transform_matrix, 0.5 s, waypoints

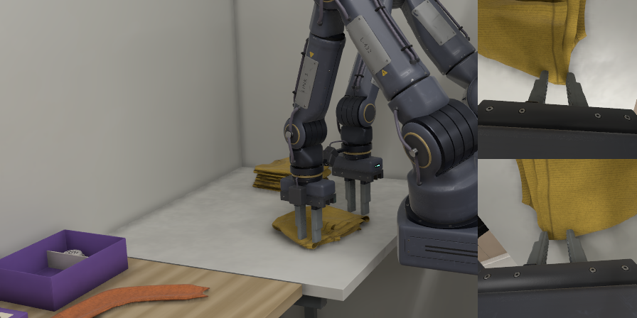R 321 -61 813, -1 0 -100, 96 -29 -1, 27. L 356 137 808, 0 0 -100, -97 22 0, 27. Base. Camera -308 1589 1362, 48 -85 -23, -87 -48 -5
right matrix: 0.286 0.958 -0.008 0.321 0.958 -0.286 0.003 -0.061 0.000 -0.008 -1.000 0.813; gripper: 0.027
left matrix: -0.222 -0.975 -0.005 0.356 -0.975 0.222 0.000 0.137 0.002 0.005 -1.000 0.808; gripper: 0.027
base: 0.000 0.000 0.000

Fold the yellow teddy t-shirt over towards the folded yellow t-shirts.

right matrix: 0.288 0.958 -0.007 0.321 0.958 -0.288 0.003 -0.061 0.001 -0.007 -1.000 0.808; gripper: 0.026
left matrix: -0.222 -0.975 -0.005 0.355 -0.975 0.222 -0.001 0.136 0.002 0.005 -1.000 0.807
